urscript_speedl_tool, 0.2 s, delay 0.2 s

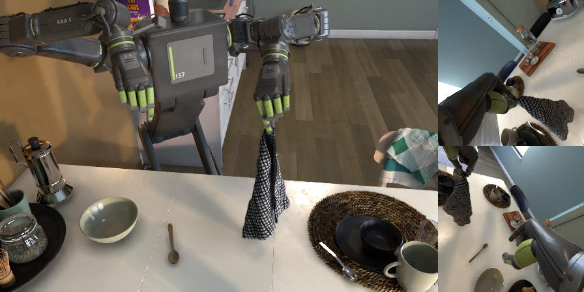R -185 409 727, 0 100 -2, 45 -1 -89, 17, tips 15 24 124, 15 70 125, 6 43 74, -10 40 66, -21 39 59. L 100 441 698, 15 96 -24, 35 18 92, 0, tips 15 -42 125, 16 -55 127, 6 -45 63, -10 -43 56, -22 -41 51. Camera 814, -2 58 82, 100 4 0

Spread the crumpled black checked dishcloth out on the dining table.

speedl(in_tool([0.000, 0.000, 0.000, 0.00, 0.00, 0.00]), a=5) # right
rq_move(208) # right
set_thumb([0.000, 0.000, 0.000]) # right
set_index([0.000, 0.000, 0.000]) # right
set_middle([0.000, 0.000, 0.000]) # right
set_ring([0.000, 0.000, 0.000]) # right
set_little([0.000, 0.000, 0.000]) # right
speedl(in_tool([0.154, 0.086, 0.104, -0.09, 0.17, 0.16]), a=5) # left
rq_move(255) # left
set_thumb([0.000, 0.000, 0.000]) # left
set_index([0.000, 0.000, 0.000]) # left
set_middle([0.000, 0.000, 0.000]) # left
set_ring([0.000, 0.000, 0.000]) # left
set_little([0.000, 0.000, 0.000]) # left
